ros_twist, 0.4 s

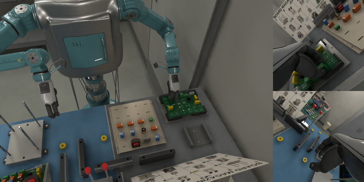R 445 -157 198, 0 0 -100, 100 0 0, 34, tips 15 23 124, 21 71 125, 4 71 125. L 361 403 31, 0 0 -100, -100 1 0, 16, tips 14 -32 124, 24 -63 125, 6 -62 126. Base. Camera 1000 47 892, -63 16 -76, 23 97 1

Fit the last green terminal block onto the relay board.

right_twist: {linear: {x: 0.000, y: 0.000, z: 0.000}, angular: {x: 0.00, y: 0.00, z: 0.00}}
right_gripper: {position: 0.034}
right_thumb: {thumb_x: 0.000, thumb_y: 0.000, thumb_z: 0.000}
right_index: {index_x: 0.000, index_y: 0.000, index_z: 0.000}
right_middle: {middle_x: 0.000, middle_y: 0.000, middle_z: 0.000}
left_twist: {linear: {x: 0.020, y: -0.024, z: 0.050}, angular: {x: 0.00, y: 0.00, z: 0.01}}
left_gripper: {position: 0.024}
left_thumb: {thumb_x: 0.000, thumb_y: 0.005, thumb_z: 0.000}
left_index: {index_x: 0.000, index_y: -0.004, index_z: 0.000}
left_middle: {middle_x: 0.000, middle_y: -0.005, middle_z: 0.000}
cmd_vel: {linear: {x: 0.000, y: 0.000}, angular: {z: 0.000}}
